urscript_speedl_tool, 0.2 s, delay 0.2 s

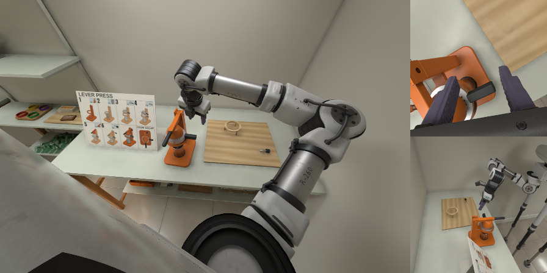R -35 379 454, 5 95 30, 89 9 -44, 52. Camera 623, 0 73 68, 100 0 0

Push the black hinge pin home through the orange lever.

speedl(in_tool([0.140, 0.223, 0.110, 0.06, -0.20, 1.02]), a=5)
rq_move(135)
